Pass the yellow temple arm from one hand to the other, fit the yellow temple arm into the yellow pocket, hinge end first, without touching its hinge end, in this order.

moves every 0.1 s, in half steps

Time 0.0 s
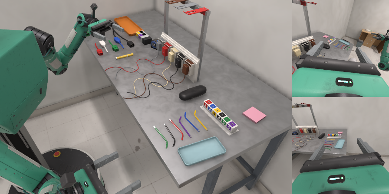C542 R484637333581507558558487420110e402701351 L457621504577507436436498423110e356687540

R498498498 L498498498500500500461
L501500496500502500500
L508506490502506500500
L523514480504512499500
L537524471506518499500
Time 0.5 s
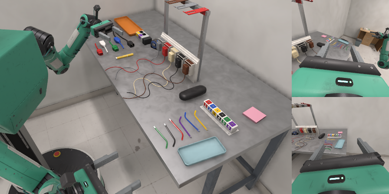C542 R484637333581507558558487420110e402701351 L460623502574508433433498426071e358687541

L552532460508524499500
L563540454508530501500
L570546449510532500500
L572548448510534500500
L570548449512534500500
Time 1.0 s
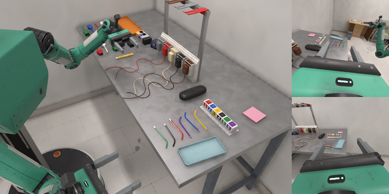C542 R484637333581507558558487420110e402701351 L479635489550513415414504450071e375683548

L570546451512534500500
L570548451512534500500
L572548450510534500500
L573546452512530500500e609482483
L573544452514524501500e607484473
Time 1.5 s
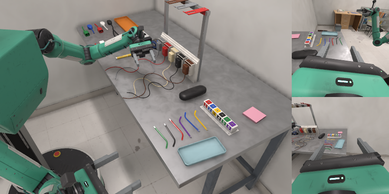C542 R484637333581508558558487420110e402701351 L498647475523522405403508478071e402676549

L574542450519516505500e600482470
L576542450522506508500
L578538449526496510500
L580536449530490511500
L580534449532486510500
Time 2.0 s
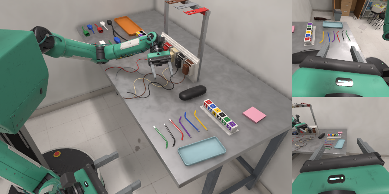C542 R484637333581507558558487420110e402701351 L516657463517541411402504483071e425670540

L580534449533484512500
L580532449533482512500
L582532449532484510500
L580532449532484510500
L578532449532484510500
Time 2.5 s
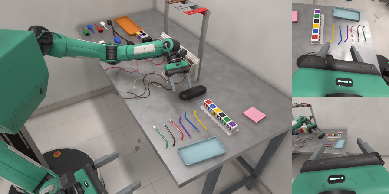C542 R484637333581507558558487420110e402701351 L540668448522569431405500470071e446662526

L571526455530484511500
L562522460526486510500
L546514471519490505500
L529510481513494504500
L514504489506496501500
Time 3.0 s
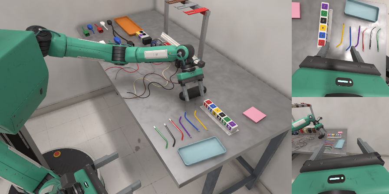C542 R484637333581507558558487420110e402701351 L552673440521582446407500462071e459654511

L505498495
hold
hold
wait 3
L496496499
hold
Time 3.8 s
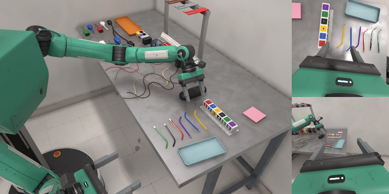C542 R484637333581507558558487420110e402701351 L553673439522582447408500462071e460654510

hold
L498500498500500500460
L499506492500500500460
L499516484500500500460
L501532471500498500475e503518471
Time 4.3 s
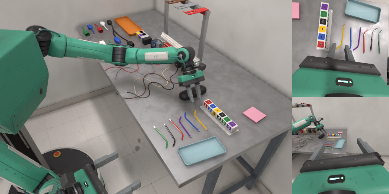C542 R484637333581507558558487420110e402701351 L553675437522582447408500462023e460654509

L503546463
L503552459
L503550461
L503544469
L502534479
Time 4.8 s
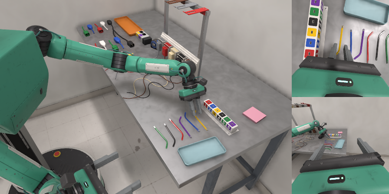C542 R484637333581507558558487420110e402701351 L554689428523582447408500461023e460659501

L500524490
L499520494
L499514496502498500500
L500508498
L498502500500500500500
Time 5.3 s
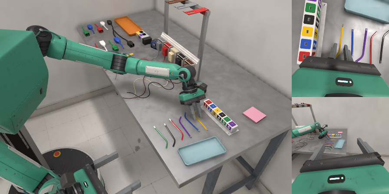C542 R483637333581507558558487420110e402701351 L554693427523582448408500460023e460661500

hold
hold
hold
L498502500500500500478
hold
hold
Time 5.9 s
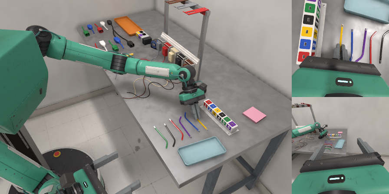C542 R483637333581507558558487420110e401701351 L554693426523582447408500461006e460661500

hold
hold
L498502500
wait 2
R498498500500500500460 L498496500500498502500
R498500500500500500460 L498486500500496502500
R498498500500500500460 L496470501501494504500
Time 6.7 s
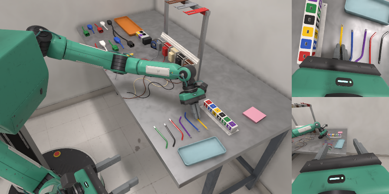C542 R484637333581507558558487420084e401701351 L554692426523582447409499459006e460660500

R496498499500500500460 L494452501499492508500
R496498499500500500473 L486440501496488513500
L476436500495482517500
L464432500493478519500e505490507
R498498500 L456430502494476523500
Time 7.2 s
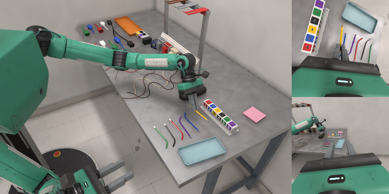C542 R484637333581508558558487420039e401701351 L549676427519583448417485446006e461657502

L448432503494476525500
L446430504492474526500
R499498506500498498500 L445430502492474526500
R503498516 L445430502493474528500
R505500530500494498500 L447432501495474527500
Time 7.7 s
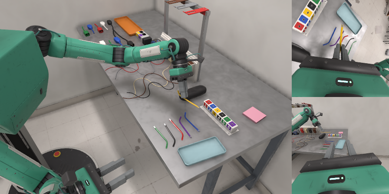C542 R484637335581507558559487420039e401701352 L537660428513584447436466431006e461654507

R507502541499492496500 L447436501495474527500
R509502551499490496500 L454444502492474526500e504496497
R513502559499488496500 L460454501492474526500
R513502561499486494500e489506504 L467470500492474526500
R513502561499486494500e483508495 L473478499495472527500
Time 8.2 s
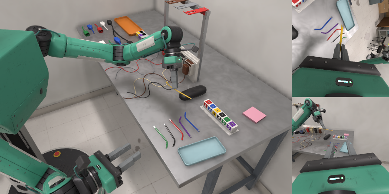C542 R487637348575504566566484426039e400701357 L526647429506583445464450421006e461653508

R511504561499488496500e491504506 L477484498495472527500
R511502561501488496500 L480486500494474525500e499496508
R511502563501486494500 L480490500492474526500e497490519
R513500563499486494500e499500504 L480488502492474526500e497492517
R511502561499488494500e493504485 L478486500492474526500
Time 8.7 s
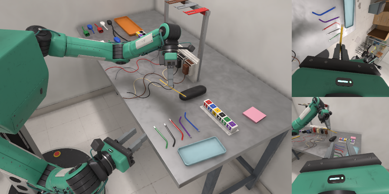C542 R492638367566501575574480436039e399702360 L520644430499580440500440420006e460652511

R511504559499488496500e497502494 L477486498494474525500
R511502559499488496500 L479486498494474525500
R513500561499486494500e506496501 L480488500494474525500
R513502561499486494500e503500483 L478488500494474525500
R511504559499488496500e506498491 L479486498494474525500
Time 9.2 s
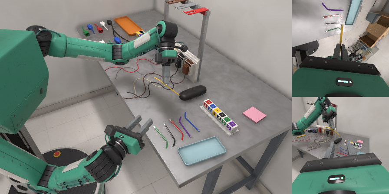C542 R495639381558499582579476444039e399702359 L516641430496577436530440425006e459654512

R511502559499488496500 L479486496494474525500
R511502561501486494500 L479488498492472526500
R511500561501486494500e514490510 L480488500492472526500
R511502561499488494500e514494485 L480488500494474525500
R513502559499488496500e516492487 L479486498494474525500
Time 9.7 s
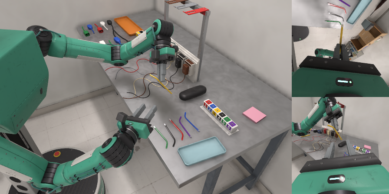C542 R499640399547497588584472455039e402700360 L511638430495572431562448441006e457656514

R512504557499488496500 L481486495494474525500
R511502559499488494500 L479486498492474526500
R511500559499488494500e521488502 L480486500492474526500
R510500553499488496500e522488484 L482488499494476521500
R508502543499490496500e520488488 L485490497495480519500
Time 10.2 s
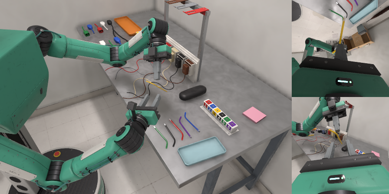C542 R503641414536496593588468464039e407697360 L506635430496567426584462461000e454659516

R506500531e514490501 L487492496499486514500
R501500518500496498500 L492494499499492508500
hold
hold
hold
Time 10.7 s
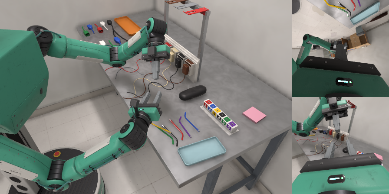C542 R503641417534496594588467467039e409696360 L505635430496566425588467466000e454660516

R498498498
hold
hold
R494498491 L498500498502502498540
R490498479 L495504497503506493540
R485498460 L493510495506510489540
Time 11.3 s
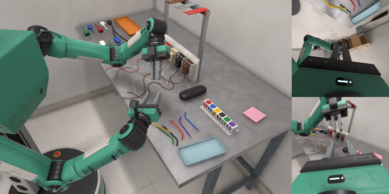C542 R503641417534496594588467467039e408697359 L505635430496567426587466464015e454660516

R478498443 L493516495509514484540
R473500428 L493520495512520477527
R469502420 L493524495516524475500
R472500426 L491526496515524473500
R476500435 L491526494515524473500
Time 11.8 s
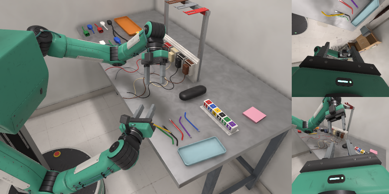C542 R497642398534496594588467467039e404700349 L504641429498575434570454445071e454658517

R482500455 L493526495516524475500
R487500472 L493526495516526475500
R494498487 L493526495513526473500
L493524495513524473500
L493524495515524473500
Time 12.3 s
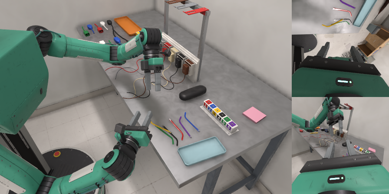C542 R494642392534496594588467467039e402701345 L503648428503583444544449426071e454658518

L495524495515524473500
L495524495515524473500
L493524495516524475500
L493524495516524475500
R498498498 L495524493513526473500
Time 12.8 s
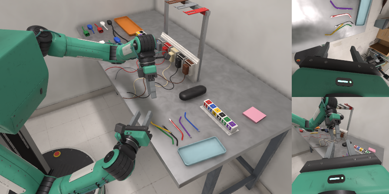C542 R494642392534496594588467467039e402700345 L502655426513588454514453413071e454657519

L495524493513526473500
L495522495513524473500
L495522495515524473500
L493524495515524473500
L493524493516524475500
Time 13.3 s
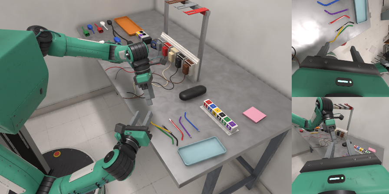C542 R494642392534496594588467467039e402700345 L501662425525589462483465408071e452657521

L495522493514524475500
L495522493513526473500
L495522493515526473500
L495522493515524473500
L497520492514524475500
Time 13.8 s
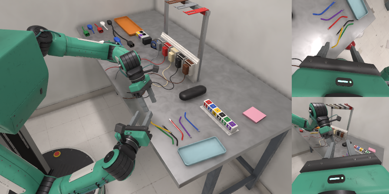C542 R494642392534496594588467467039e402700345 L500668423539586466456485411071e451658523

L495520495512522477500
L495514495511518480500
L495510495508512486500
L497504496504508491500
L498502498
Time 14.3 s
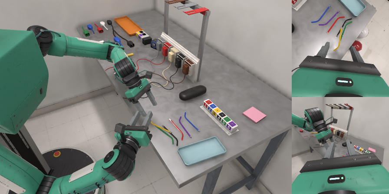C542 R494642392534496594588467467039e402700345 L500672422547582467443499418071e449658525

hold
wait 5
R496496499
hold
hold
hold
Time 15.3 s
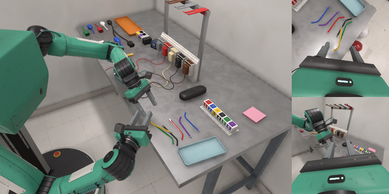C542 R494642392534496594588467467039e402700345 L500672422547582467443500418071e449658525

L502508498500500500460
L505520495500498500460
L508538490500498500460
L512550488500496500479
L516556487
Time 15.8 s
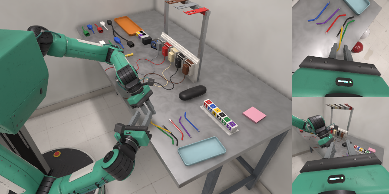C542 R494642392534496594588467467039e402700345 L502680421547582468444499417022e448662524

L514554487500496498500
L510544490
L507534493
L503526495
L502520498
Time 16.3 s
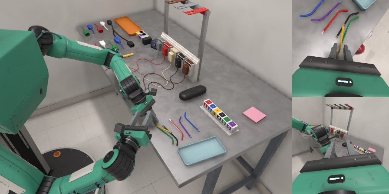C542 R494642392534496594588467467039e402700345 L505692418548582468446500416022e446666521

L502512498
L500506498
L500506498
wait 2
L500506500502500502478
hold
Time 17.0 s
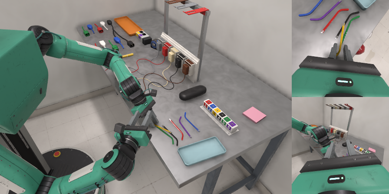C542 R494642392534496594588467467039e402700345 L505692418549581468446500416022e446667521

hold
hold
R498498500 L500506502
hold
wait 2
L498498502500498500500
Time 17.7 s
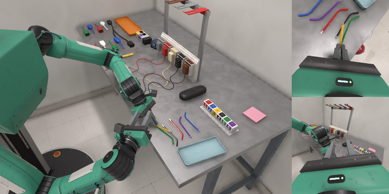C542 R494642392534496594588467467039e402700345 L505692418548582468445500416006e446667521

L498488502498498502500
L500470502497496505500
L500452500495492507500
L501436504494488509500
L506426511490484512500
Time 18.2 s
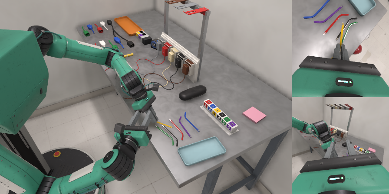C542 R494642392534496594588467467039e402701345 L506684419546583468451494413006e448665520

L509418519487480517500
L512414524483476519500
L515412528483476521500
L517412527483474521500
L517412525482474522500
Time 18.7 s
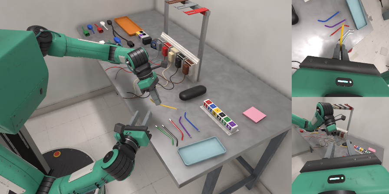C542 R494642392534496594588467467039e402701345 L510662425538586465472474407006e453657520

L514420524482474522500
L512434522482474522500
L509448517482474522500
L506466513482474522500
L504476509483474521500
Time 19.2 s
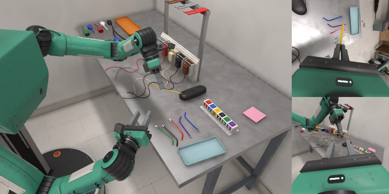C542 R494642392534496594588467467039e402701345 L513647430529586458501456410006e456653519

R500500500 L503484508483474521500
R501500504 L503484508482474522500
R506498511502498498500 L503486506482476522500
R512498520503498495500 L503484508482474522500
R522500533503498493500 L503484508482474522500
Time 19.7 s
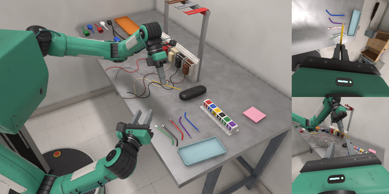C542 R495642394533495594588466467039e403700346 L514643433522584450531446422006e456654518

R528500544503498493500 L503484508482474522500
R531500549503496493500 L503484508482474522500
R533500549505496493500e525484540 L503484508482474522500
R533500549505498493500 L503482508482474522500
R531500549504498491500 L505482505482474522500
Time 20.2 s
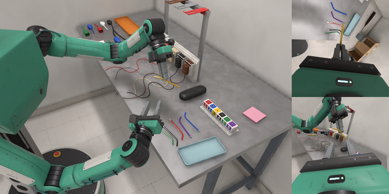C542 R504642406530490595587462469039e409697355 L516639435518579442559443442006e455656518

R531500549504498491500 L505484505482474522500
R533500549505496493500 L505484505483476521500
R533500549503496493500e530476521 L503484506485478519500
R533500547503498491500e531476503 L503486506487480517500
R530500543505498493500e527478501 L501490504490484512500
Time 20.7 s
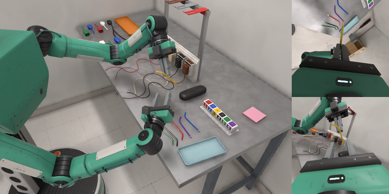C542 R513643420525484595585456470039e415691361 L518636437517573434579450464006e454657518

R525500536503498493500 L500492500493490507500
R517498527
R509498517502500498500e514488499 L498498498
R503498506 L496498499500500500500
hold
